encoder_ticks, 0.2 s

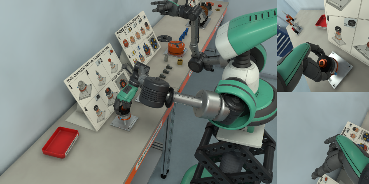R joints 62 17 -7 128 2 -96 105, 550 -223 469, 88 46 -8, 46 -89 -3, 72, tips 15 -12 123, 15 106 124, 6 44 75, -10 40 66, -21 39 60. L joints 119 31 -117 100 78 -97 135, 527 177 89, 1 0 -100, -34 -94 -1, 56, tips 15 -11 125, 24 -81 126, 6 -82 126, -10 -43 56, -22 -42 51. Torso joints 232. Base. Camera 16 1073 966, 35 -72 -60, -90 -43 0
2753,2247,1966,3500,2067,952,3239,72,15,-12,123,15,106,124,6,44,75,-10,40,66,-21,39,60,3399,2398,713,3182,2939,940,3585,56,15,-11,125,24,-81,126,6,-82,126,-10,-43,56,-22,-42,51,232,0,0,2048

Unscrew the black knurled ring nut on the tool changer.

2751,2247,1965,3500,2066,953,3239,71,15,-12,123,15,106,124,6,44,74,-10,40,67,-21,39,60,3438,2497,684,3311,2815,1086,3363,66,15,-4,125,24,-88,126,6,-89,126,-10,-42,58,-21,-41,52,232,0,0,2048
